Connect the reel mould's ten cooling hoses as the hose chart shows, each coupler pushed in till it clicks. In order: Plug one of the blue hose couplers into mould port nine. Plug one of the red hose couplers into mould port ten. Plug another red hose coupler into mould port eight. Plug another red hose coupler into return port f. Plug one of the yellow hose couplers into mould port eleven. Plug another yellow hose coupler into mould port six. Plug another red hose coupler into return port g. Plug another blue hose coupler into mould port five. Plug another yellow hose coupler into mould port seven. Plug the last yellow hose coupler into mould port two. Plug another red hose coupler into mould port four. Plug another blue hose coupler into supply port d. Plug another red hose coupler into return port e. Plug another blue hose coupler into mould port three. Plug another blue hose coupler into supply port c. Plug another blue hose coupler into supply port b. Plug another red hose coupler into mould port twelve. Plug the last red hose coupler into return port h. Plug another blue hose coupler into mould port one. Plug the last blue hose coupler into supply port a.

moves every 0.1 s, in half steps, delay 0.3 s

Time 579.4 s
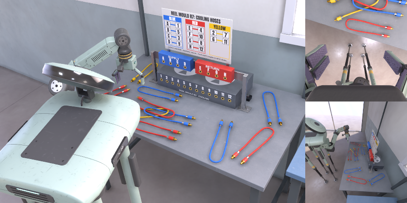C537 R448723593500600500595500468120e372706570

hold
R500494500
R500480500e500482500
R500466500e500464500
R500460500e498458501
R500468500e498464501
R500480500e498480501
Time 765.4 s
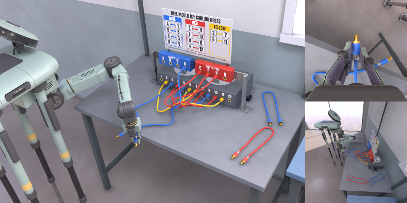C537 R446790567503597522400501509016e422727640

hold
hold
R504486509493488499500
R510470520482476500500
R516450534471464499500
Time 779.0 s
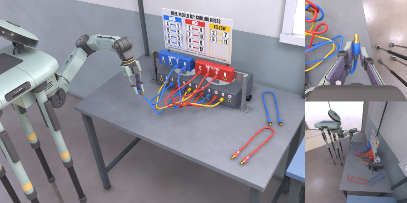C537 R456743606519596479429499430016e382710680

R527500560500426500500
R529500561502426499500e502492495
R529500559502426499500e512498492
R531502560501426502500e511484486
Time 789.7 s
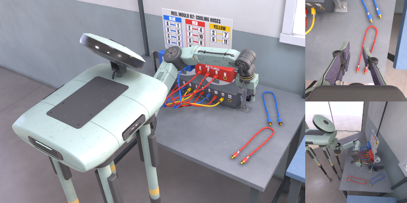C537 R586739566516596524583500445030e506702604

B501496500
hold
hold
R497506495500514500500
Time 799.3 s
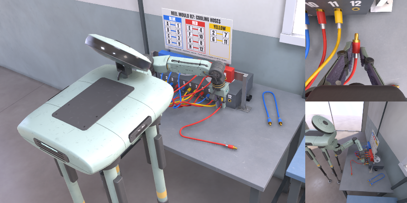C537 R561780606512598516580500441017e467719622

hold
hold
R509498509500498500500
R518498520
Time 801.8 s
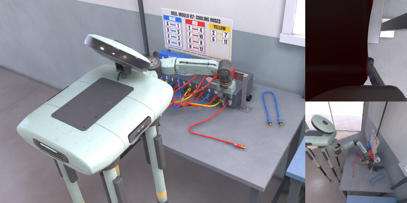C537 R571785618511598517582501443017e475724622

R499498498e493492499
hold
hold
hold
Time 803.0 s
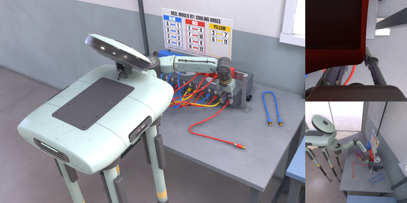C537 R571779616513598516580499439031e474722622

R467506385498570501500
R466508388499570503500e495516504
R465510386498570501500e504516503
R467510389498566501500e512516503
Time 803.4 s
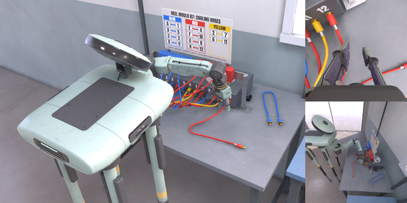C537 R564776595519598510546500411031e469721622

R468512387498568501500
R475510392498566501500
R502510408498560501500
R536510427498550501500e581512492
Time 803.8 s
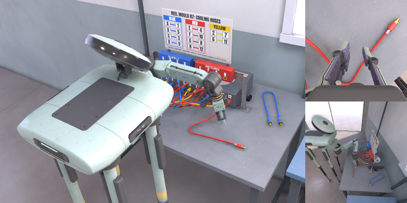C537 R556778571521598500496500400031e469724623

R560510449498538501500e586506485
R568508465500528500500e580504482
R559506476500520500500e565506482
R549504481499514498500e549508486
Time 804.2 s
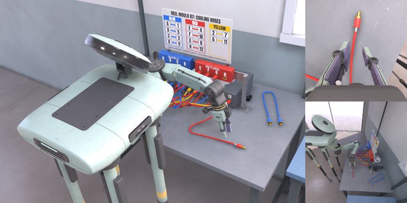C537 R559780552518598491456500410031e482728622

R527502491499508498500e523506493
R510500497
hold
hold
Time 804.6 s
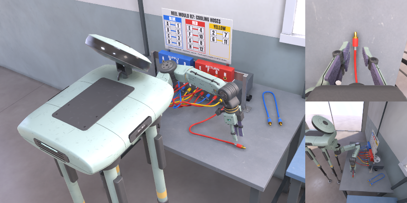C537 R571781547517598488444500417031e496729618

R499518503
R499536503
R501548502
R501548502
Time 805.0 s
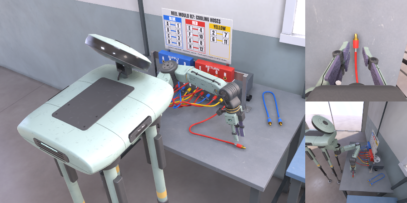C537 R571781547517598488443500418031e497729618

R500542500e497516504
R500534500
R500518500
hold
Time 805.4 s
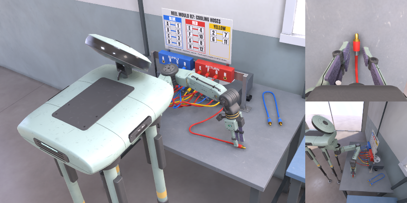C537 R571792547517598488443500418031e497734619

hold
R500500500500500500470
hold
hold
hold
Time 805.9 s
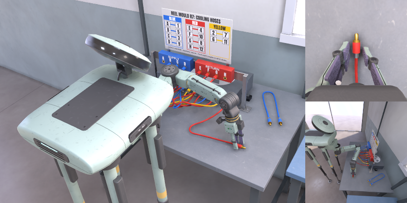C537 R571795547517598488443500418031e497736619

hold
hold
hold
hold
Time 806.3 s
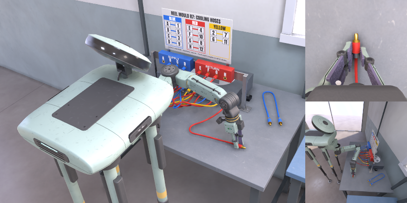C537 R571795547517598488443500418018e497736619

R500498500
R500482500
R501464502
R500444500
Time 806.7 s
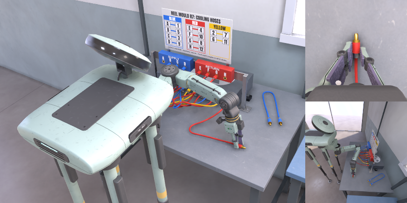C537 R571795547517598488443500418017e497736619

R500432500e498464496
R500436500e498466496
R500454500e500476496
R500476500
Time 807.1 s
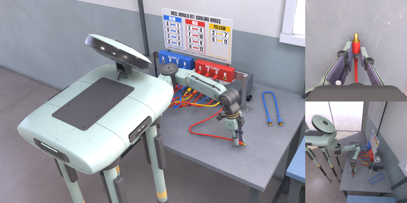C537 R571788547517598488443500418017e497733619

hold
hold
hold
hold
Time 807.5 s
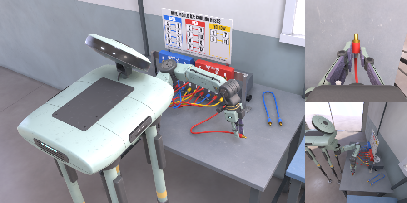C537 R571777548517598488443500418017e497727618

R495482509500490500500
R493460521500476500500
R486434536500462500500
R482414546501450502500e459440498
R481404549501444502500e456430492
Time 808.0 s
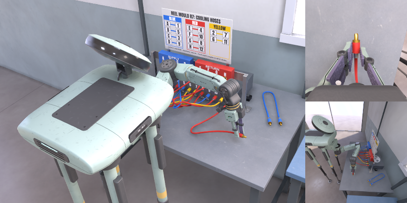C537 R571776548517598489446500416017e496726618

R482404551501442502500e456430488
R482408560501438502500e456442488
R483420570500436500500e467474496
R481446589500434500500e461490501
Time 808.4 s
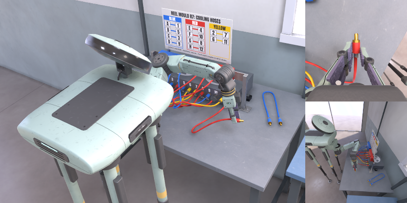C537 R568759557520598495478500402017e487715618

R479474603501434502500e450488502
R480492612501436502500e446486499
R480498616501436502500e448486498
R480502616500440500500
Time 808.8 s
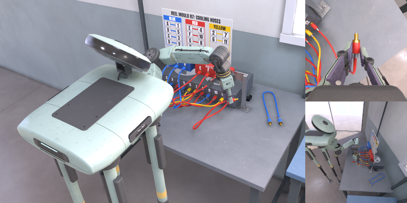C537 R564742573520598505525500403017e478708617

R482502611502446499500
R489516596503460501500
R501532580503476501500
R510542557501488502500e499516507
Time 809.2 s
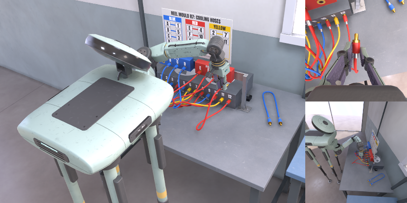C537 R560741598515598513567499426017e468705617

R513538532e504512505
R510522511502500499500
hold
R500500500
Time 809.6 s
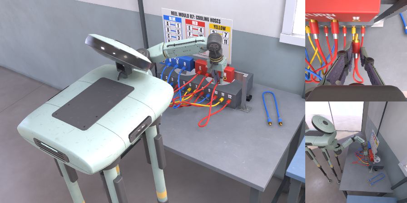C537 R559747615511598516581500442017e465708618

hold
R503500501
R508498507498500501500
R512498516496500502500
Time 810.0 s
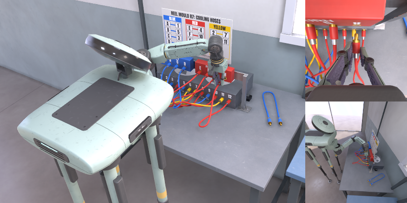C537 R560750617512598517581500442017e465709618

R513498518
R512500516500500500500
R513500518504500498500
R514500520
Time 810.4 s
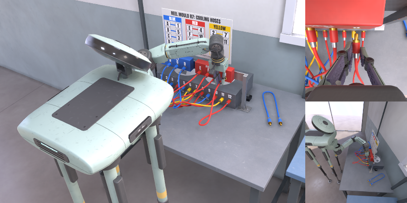C537 R562749619511598516582500442017e467710619

R518498524505500496500
R519498526506500495500
R518498524
hold
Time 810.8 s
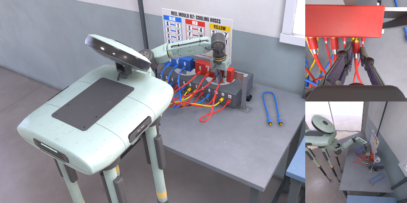C537 R564749622511598516581500442017e470710619

hold
hold
R507498510503500496500
R501500502499500498513
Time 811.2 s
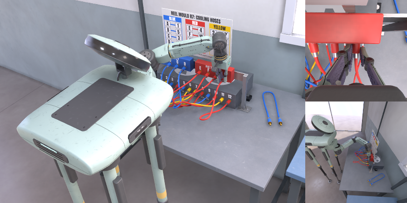C537 R565749623511598516581501442017e471711619

R500500500e495494498
hold
hold
hold
hold
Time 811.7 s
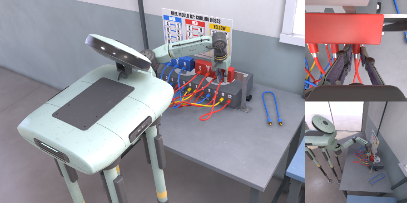C537 R565749623511598515582500442022e471710619

R502496499
R501476497500502500500
R503458488500508500500
R510460457500530500500
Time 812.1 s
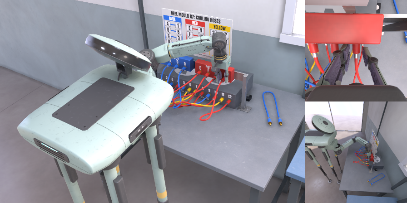C537 R565749623511598516582500442030e470710619

R521472423500556500500e516496497
R525490408500568500500e521506501
R527500403500570500500e529516504
R525512404500572500500e534524506
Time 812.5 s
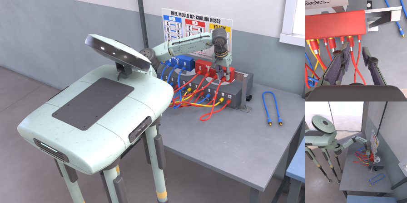C537 R567742616514598513571500430030e472708618

R526522406500572500500e538528506
R525530408497572499500e543536506
R525536408498572501500e546538504
R523542409500572500500e549538501
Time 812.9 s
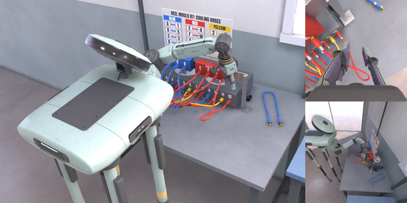C537 R572743596519598505525501403030e478711618

R524544415500572500500e550538498
R531546436497570499500e556546495
R543546459497568499500e556548493
R552546493500562500500e555544489
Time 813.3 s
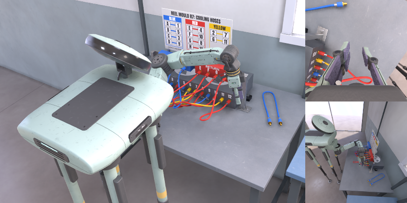C537 R577751576519598495471500404030e488718619

R559542521500552500500e547532486
R561538535499548498500
R560536538499546498500
R560536538502546499500
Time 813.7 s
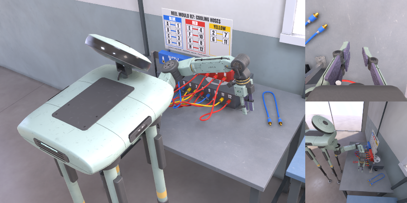C537 R587761570513598486430499429030e500728617

R563536539502548499500
R562536537501546497500e554512470
R561536539501546497500e554506465
R563536539501546497500e563506456
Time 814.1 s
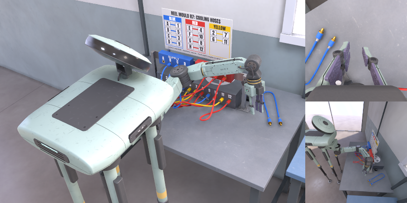C537 R600769577507598481409499458030e510734613

R562536537502546499500e565502446
R554532534502540499500
R542522527501532497500
R524512517501518497500
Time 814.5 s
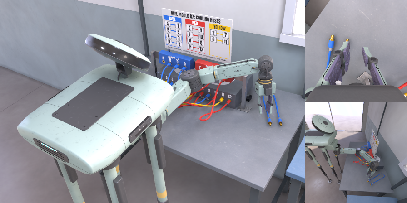C537 R614777585501598479400499492030e523736604

hold
hold
hold
hold
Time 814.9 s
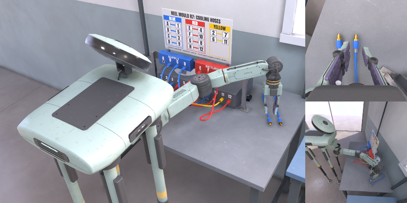C537 R621782589497598479401499511030e534736594

hold
R500516500
R503536501502502499500
R503550501
R500550500
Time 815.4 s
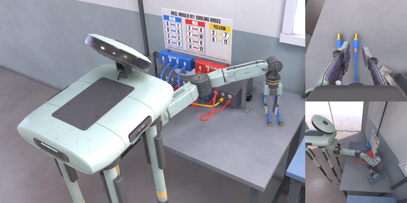C537 R621781589497598480401500511030e534736594

R500542500
R500534500
R500518500
hold
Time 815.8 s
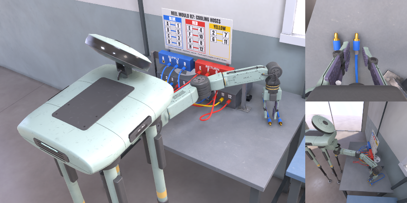C537 R621790589498598480401500512030e533741595

hold
R500500500500500500470
hold
hold
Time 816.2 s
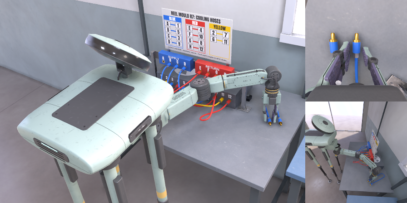C537 R621795589498598480401500512030e533744595

hold
hold
hold
hold
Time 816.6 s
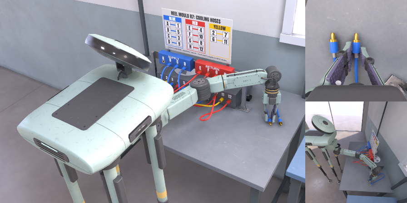C537 R621795589498598480401500512018e533744595

hold
R500498500
R500482500
R500462500
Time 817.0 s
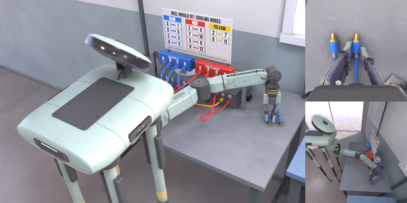C537 R621795589498598480401500512017e533744595

R500442500e506464495
R500430500e503458492
R500436500e505462491
R500456500
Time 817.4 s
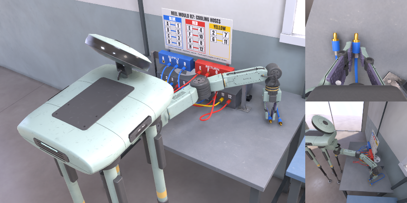C537 R621790589498598480401500512017e533742595

R502474499
hold
hold
hold
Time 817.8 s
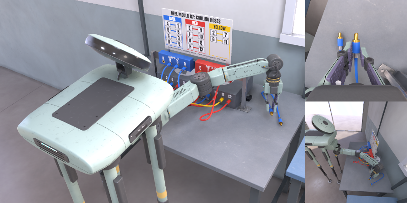C537 R621778589498598480401500512017e534734593

R489480492
R478456482
R467430469
R458410458e470458521
R451400455e462432518
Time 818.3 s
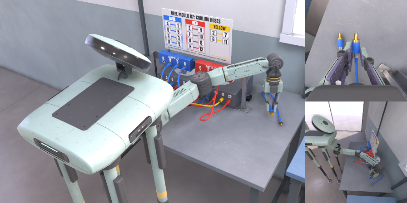C537 R620776589498598480401500512017e533734594

R449394454e468434511
R448396452e471442505
R451400453
R451398453
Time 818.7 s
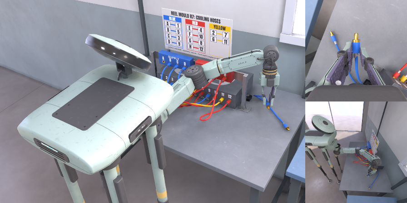C537 R612758581498598481401501512017e527724599

R451396453e484448490
R450398451e482444486
R444400447e480446485
R433422439501496502500e473458495
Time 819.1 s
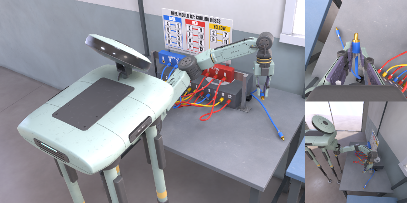C537 R601736570498598481401500512017e521713599

R424446430500490500500e463468507
R413468424498480501500e453476518
R406480430498472501500e452488525
R399474456498466501500e438484528
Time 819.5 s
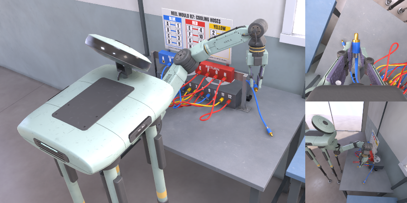C537 R588716559498598481401500511017e516702597

R395464489498462501500e420476527
R393466527497462504500e403484533
R399478553499464503500e396498537
R400490568499466503500e388512540
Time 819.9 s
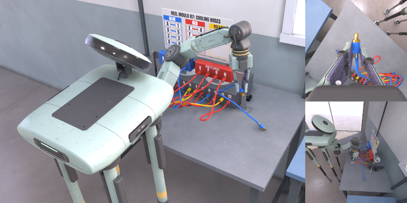C537 R568710545503598481400501492017e505697602

R397496572499468503500e386520535
R395500573499466503500e371516522
R397500572501466502500e370518511
R398498569501468502500e378524505
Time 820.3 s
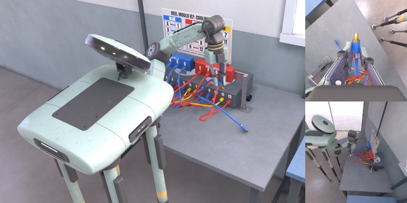C537 R546705555508598482406501465017e482696610

R396500570501468502500e368518488
R397500572499466503500e352506465
R395498573501466502500e345498441
R395498573501466502500e351494421
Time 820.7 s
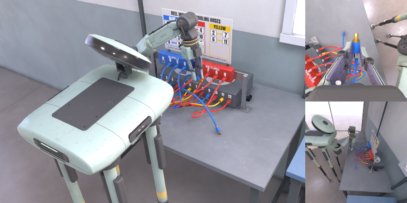C537 R524704570512598484418501443017e455701614

R399500571501466502500e370492409
R422500560501474502500e407492423
R464498531503488501500e461492461
hold
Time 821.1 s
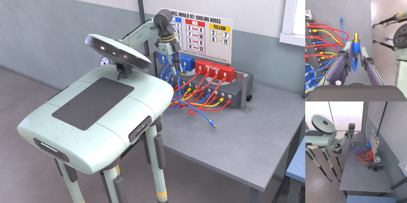C537 R501705585515598487434500425017e423702603

hold
R502500499500500500500
hold
hold
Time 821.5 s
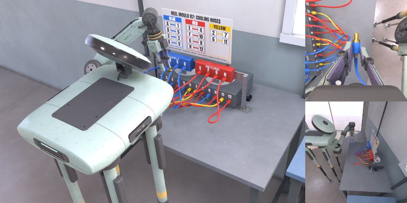C537 R491705593516598489444500417017e411701593

hold
hold
hold
hold
